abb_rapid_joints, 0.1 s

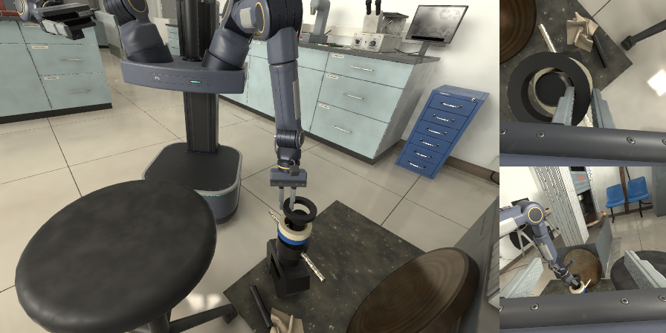R joints 23 27 -7 132 81 73 26, 392 -129 868, 44 90 -7, 87 -44 -21, 110. L joints 17 82 -33 86 133 20 29, 453 412 411, 30 9 -95, -3 -99 -10, 22. Torso joints 366. Camera 1002 274 900, -84 1 -54, -4 100 8
T_ROB_R: MoveAbsJ [23.4,26.7,-7.0,131.6,81.4,73.2,25.5], vmax, fine, tool0;
T_ROB_R: g_MoveTo 110.0;
T_ROB_L: MoveAbsJ [17.5,82.3,-33.0,85.8,132.6,19.5,28.5], vmax, fine, tool0;
T_ROB_L: g_MoveTo 21.8;
Set_torso [366.4];

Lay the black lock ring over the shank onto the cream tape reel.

T_ROB_R: MoveAbsJ [23.3,26.4,-7.0,131.6,81.4,73.2,25.8], vmax, fine, tool0;
T_ROB_L: MoveAbsJ [16.2,83.1,-34.7,86.1,134.4,20.6,28.3], vmax, fine, tool0;
T_ROB_L: g_MoveTo 0.0;
Set_torso [365.0];
